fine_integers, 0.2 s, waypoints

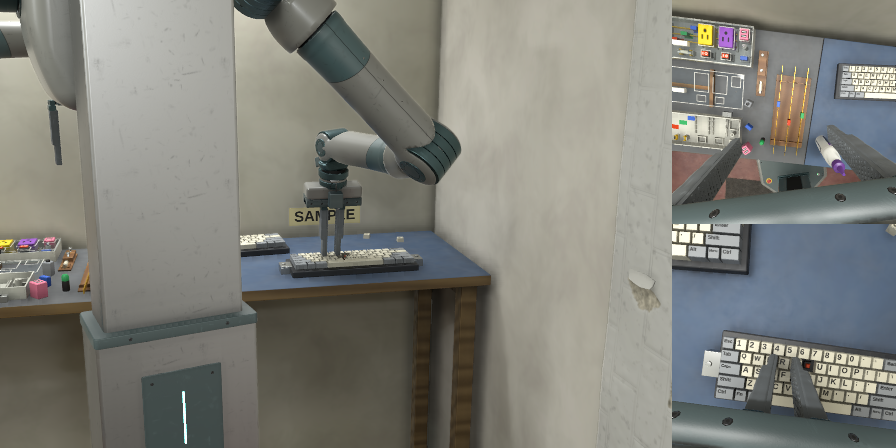R 377 -521 843, 16 -4 -99, -26 -97 0, 21. L 568 -18 1073, 0 0 -100, 0 -100 0, 128. Base. Camera -1197 267 1334, 87 -44 -24, -45 -89 0
37666,-52053,84319,30855,-4100,2495,2055,56832,-1809,107311,-31401,-21,34,12800,0,0,0

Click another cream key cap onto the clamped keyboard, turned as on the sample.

37680,-52101,84889,30903,-4109,2352,2055,56826,-1812,107317,-31408,-20,38,12800,-1,-6,3
